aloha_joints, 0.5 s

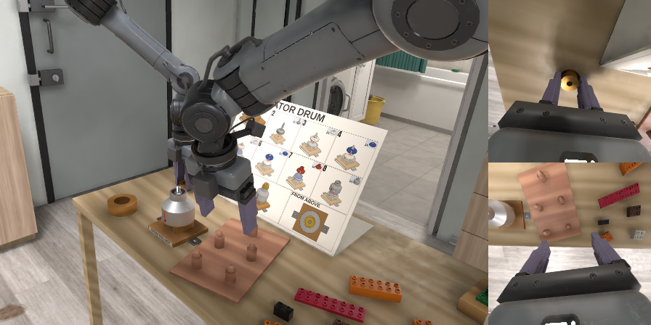R joints 51 64 -106 132 -37 -56 -60, 264 -228 173, 29 5 -96, 18 -98 0, 80. L joints 58 17 -107 56 -51 -12 -47, 471 160 19, 0 0 -100, 5 -100 0, 33. Torso joints 607. Base. Camera -156 -654 537, 67 63 -40, 70 -71 6
[1.008, 0.299, -1.870, 0.986, -0.895, -0.208, -0.823, 0.36, 0.896, 1.115, -1.848, 2.303, -0.643, -0.976, -1.045, 0.85, 0.607, 0.000, 0.000, 0.000]

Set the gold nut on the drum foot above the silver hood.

[1.050, 0.355, -1.843, 1.129, -0.956, -0.256, -0.758, 0.26, 0.896, 1.115, -1.848, 2.303, -0.643, -0.976, -1.045, 0.85, 0.607, 0.000, 0.000, 0.000]
